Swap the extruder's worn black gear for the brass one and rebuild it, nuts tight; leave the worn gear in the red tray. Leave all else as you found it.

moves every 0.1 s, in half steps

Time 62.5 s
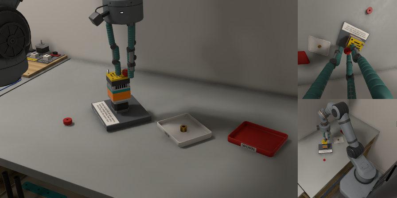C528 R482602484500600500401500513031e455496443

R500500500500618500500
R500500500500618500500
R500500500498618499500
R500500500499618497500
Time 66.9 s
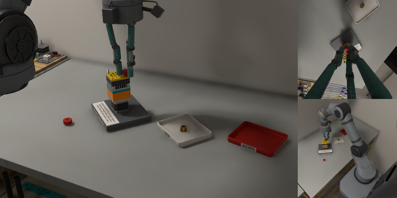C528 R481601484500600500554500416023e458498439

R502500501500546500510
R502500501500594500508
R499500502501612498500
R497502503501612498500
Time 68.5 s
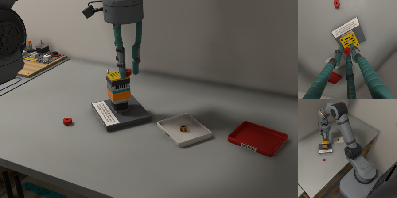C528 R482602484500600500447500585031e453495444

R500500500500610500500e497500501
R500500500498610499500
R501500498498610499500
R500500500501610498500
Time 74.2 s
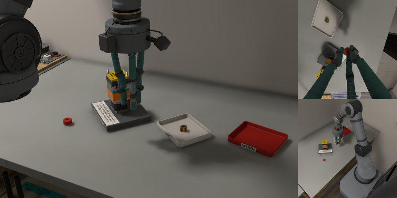C528 R486612453500600500520500402024e464493423

R501604484500518500500
R500586494501512498500
R501562498501508498500
R500538500
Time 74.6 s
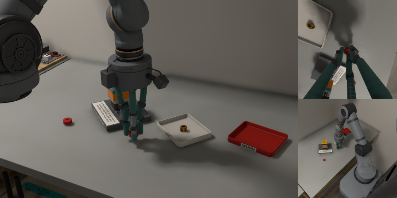C528 R486631451500600500509500400024e472504432

R500520500
R500508500
hold
hold
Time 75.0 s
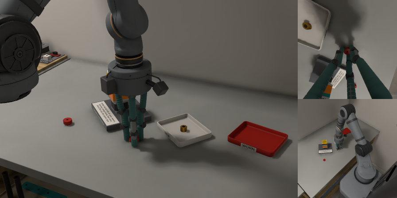C528 R486634451500600500509500400024e473505433

R500502500500500500510
R500502500500500500507
hold
hold
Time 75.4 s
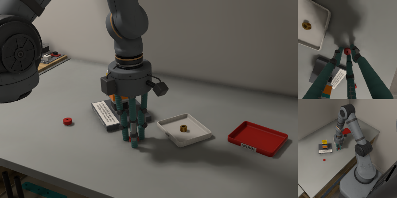C528 R486634451500600500508500400031e473506433

R500492500
R500480500
R499456502500500500540
R499426502500504500540
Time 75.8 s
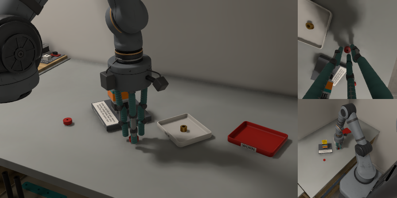C528 R486629451500600500509500400031e471502431

R498404508500508500540
R495394517497512501537
R490394532497518501500
R486398546500524500500
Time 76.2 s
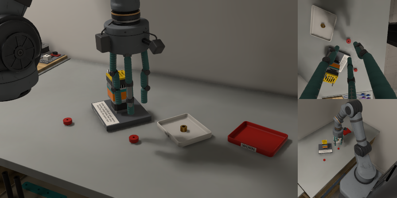C528 R485610453500600500502500400058e461490422

R481408561500528500500
R474420578498532499500
R471442592498532499500
R468466601500528500500
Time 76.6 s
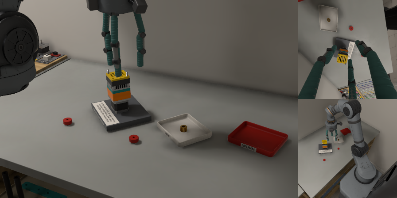C528 R481591467501600500480500402074e453488426

R470494589499524502500
R477524568500518500500
R487540540500512500500
R495538517502506501500
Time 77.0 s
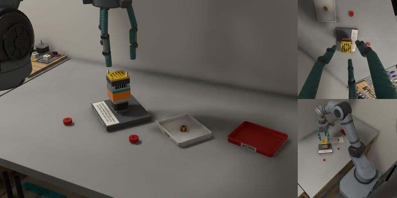C528 R475593485500600499464499407074e451493438

R499528504
R500516500503502499500
R500508500
R500504500500500500500
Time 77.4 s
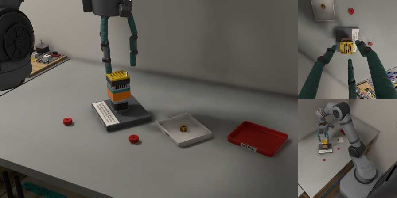C528 R475597485500600500462500407074e452494440

hold
hold
R500500500
hold
hold
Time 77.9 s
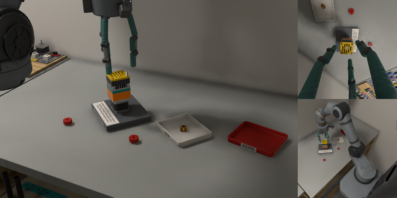C528 R475597485500600500463500407074e452494440

R498508499
R498518499
R498536499
R500552500
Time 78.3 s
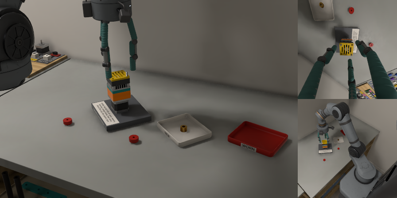C528 R474601485500600500463500407074e453495441

R501568498
R500574500
R500558500
R498536499
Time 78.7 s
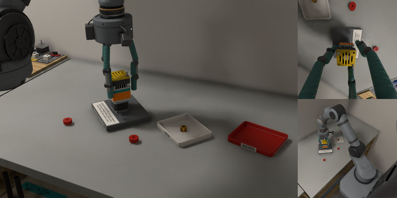C528 R474616485500600500463500407074e456501447

R498516499
hold
hold
R500500500500500500478
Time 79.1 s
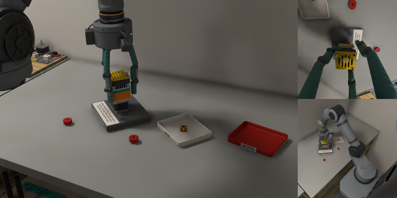C528 R474618485500600500463500407074e456502448

hold
hold
hold
hold
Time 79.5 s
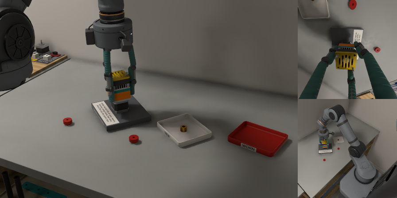C528 R474618485500600500463500407060e456502448

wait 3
R500500500
hold
hold
R500494500
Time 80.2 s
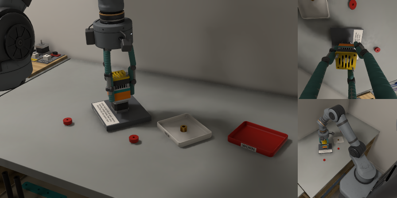C528 R474618485500600500463500407060e456502448

R500490500
R500480500
R500470500
R500464500
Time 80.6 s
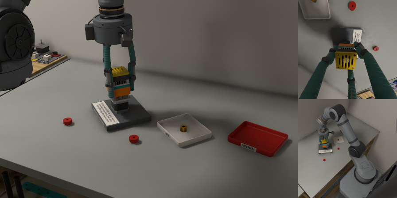C528 R474614485500600500463500407060e455500446

R500462500
R500462500
R500462500
R500462500
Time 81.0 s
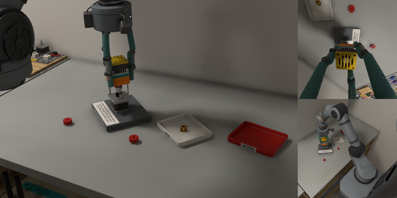C528 R474606485500600500463500407060e453497443

R500464500
R500466500
R500470500
R500478500
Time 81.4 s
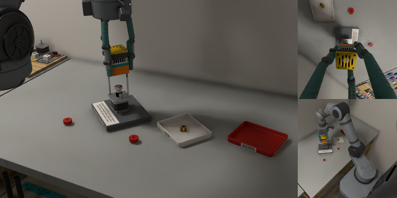C528 R474598485500600500463500407060e452494440

R502486501
R500492500
R500498500
hold
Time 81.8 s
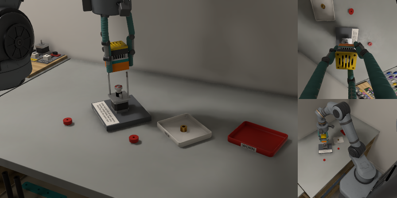C528 R474596485500600500463500407060e452494440

hold
R498494499
R496488501
R486482506
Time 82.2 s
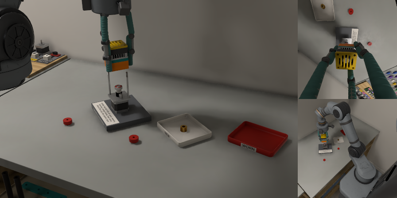C528 R474595485500600500463500407060e451493439

R476482511
R461484519
R449490524
R442498526
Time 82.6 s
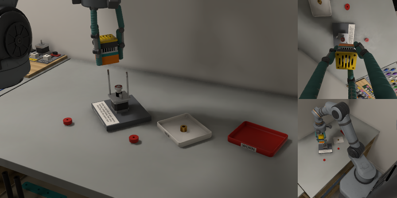C528 R466592489500600500463500407060e446492440

R438506525
R440512525
R442518526
R444524524
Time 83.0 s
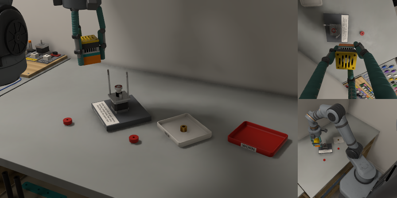C528 R453595494500600500463500407060e440492445

R447530523
R450534520
R455538517
R462540515
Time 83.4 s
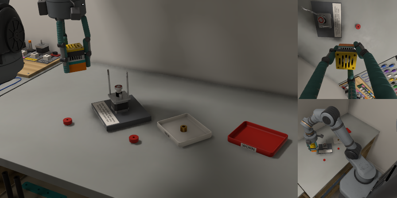C528 R442602499500600500463500407060e434495452

R469540513
R476538511
R479538508
R483540507
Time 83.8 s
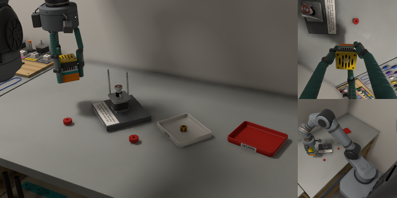C528 R436611502500600500463500407060e432499457

R486540506
R488540505
R491538503
R495538503
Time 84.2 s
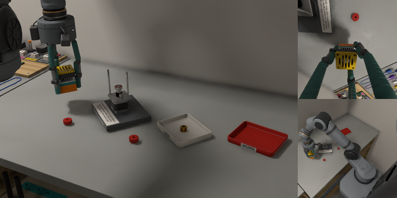C528 R433620503500600499463499407060e430504463

R497538501
R498540499
R501538498
R500530500
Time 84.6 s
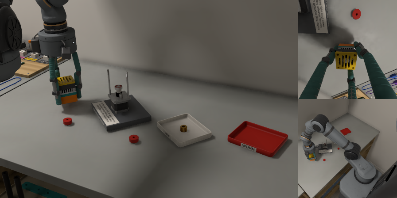C528 R433629503500600500463500407060e430510467

R500522500
R500516500
R500510500
R500504500
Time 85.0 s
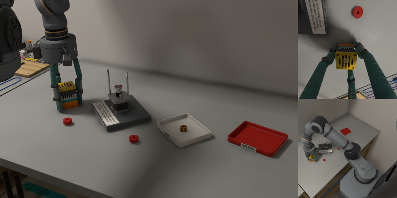C528 R433633503500600500462500407060e431512468

hold
hold
R500502500500500500510
hold
hold
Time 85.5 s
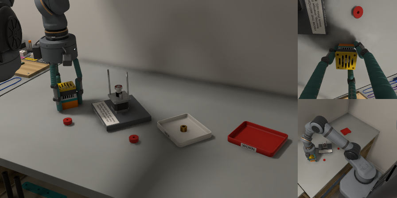C528 R433633503500600500462500407064e431512469

hold
hold
hold
R500492500
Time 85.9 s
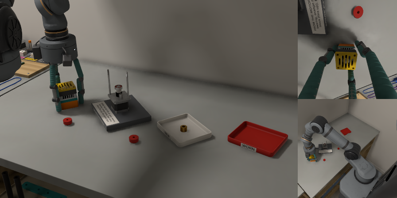C528 R433633503500600500462500407070e431512469

R500480500
R500454500
R500424500
R503400499500500500461
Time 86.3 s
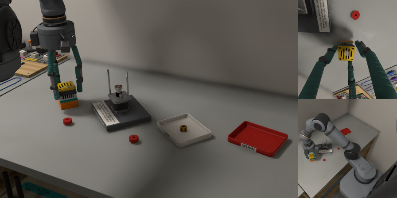C528 R433621503500600500463500407070e430506464

R508390496
R523390493
R542396486
R567414475
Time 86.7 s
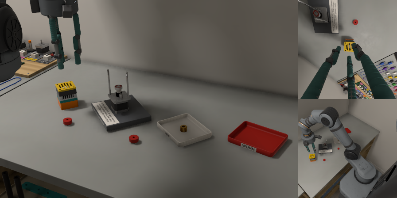C528 R439598501500600501463501407041e432494452

R589438465
R600464460
R607488458
R605506459
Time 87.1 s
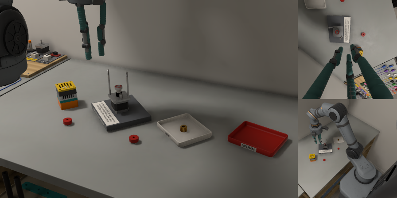C528 R461591492500600500463500407031e442491443

R596518461
R572524470
R543524482
R519518493
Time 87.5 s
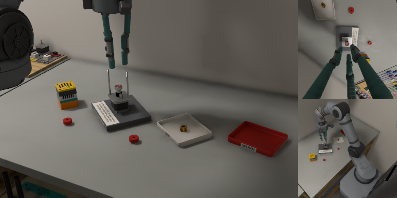C528 R475596486500600500463500407031e451494440

R504512499
R500506500
R498504499
hold
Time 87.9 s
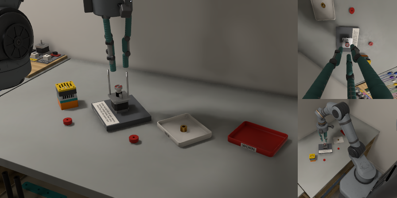C528 R475597486500600500463500407031e452494441

hold
hold
hold
R499506502
R499514502
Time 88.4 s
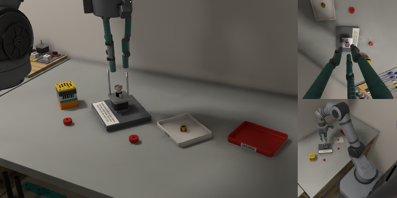C528 R475598486500600500463500407031e452494441

R499528502
R500540500
R500554500
R500558500
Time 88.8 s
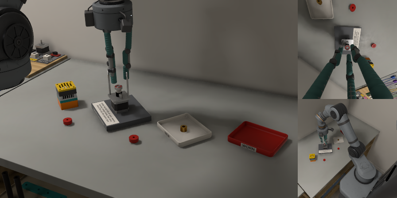C528 R475608487500600500463500407031e454498444

R500546500
R500526500
R500510500
R500502500
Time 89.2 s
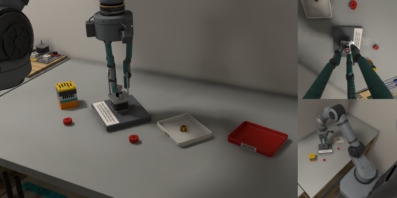C528 R475613487500600500463500407031e455501447

hold
R500500500500500500482
hold
hold
hold
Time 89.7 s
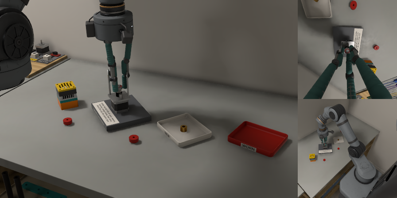C528 R475613487500600500463500407021e455501447

hold
hold
hold
R500500500500500500490
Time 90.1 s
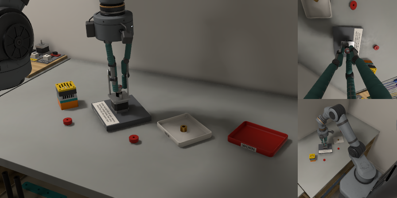C528 R475613487500600500463500407020e455501447

hold
hold
hold
hold
R500482500
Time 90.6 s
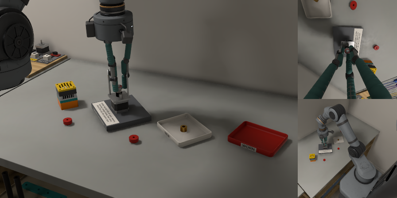C528 R475613487500600500463500407020e455501447

R500460500
R500430500
R498408499
R492414493
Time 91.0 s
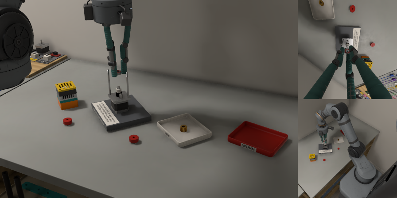C528 R475599487500600501463501407020e452495441

R481436481
R453470456e473470452
R429500434
R419530424
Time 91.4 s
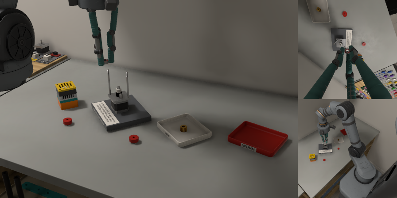C528 R465592478501600501463501407020e445488431

R420558427
R431584439
R446600452
R463612465
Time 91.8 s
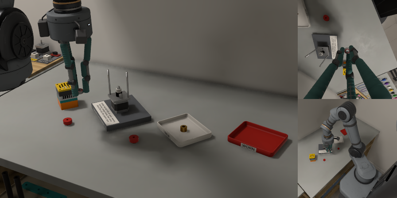C528 R450609464501600500462500407020e441487431

R476616478
R488604490e518566569
R497582497502498501500e518564550
R501552498e513544525
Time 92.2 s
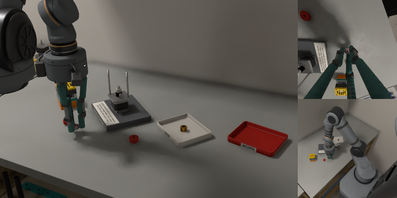C528 R447631461500600499463499407020e444500447

R501526503e508524509
R501510504
hold
hold
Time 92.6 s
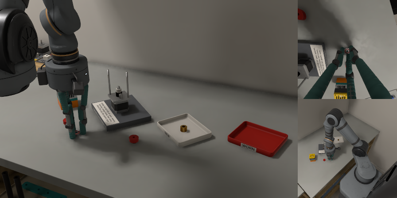C528 R447635461500600500463500407020e445503448

R500502500500500500510
R500502500500500500509
hold
hold
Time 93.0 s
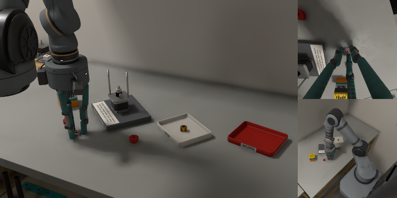C528 R447634461500600501463501407028e445503448

R500502500
R499490502
R501472503498500499496
R503440503498500499497
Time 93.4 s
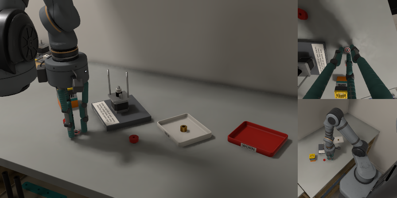C528 R447632462500600500463500407025e445501446

R507414504
R515398513
R524394522
R536398532
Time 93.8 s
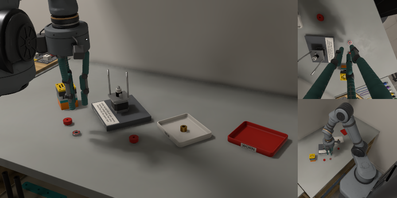C528 R450611464500600500463500407026e443489431

R544404541
R555412551
R564424558
R570448564
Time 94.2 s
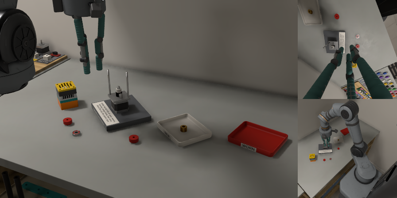C528 R461591474500600500463500407026e445487427

R572474564
R561508555
R542536538
R523542522
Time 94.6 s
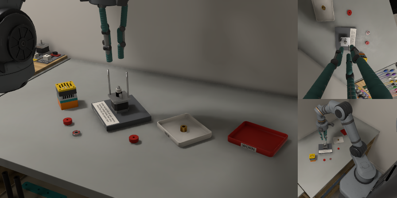C528 R474592485499600499463499407026e452493437

R508534509
R502522501
R500512500
hold
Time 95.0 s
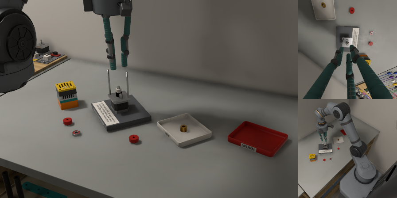C528 R475597487500600500463500407026e453495440

R500504500
hold
hold
hold
R500506500
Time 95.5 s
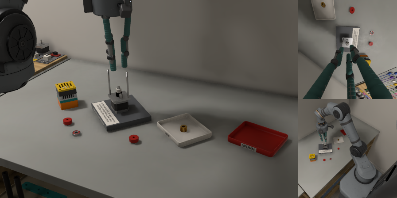C528 R475597487500600500463500407026e453495440

R501514498
R501530498
R500546500
R500562500
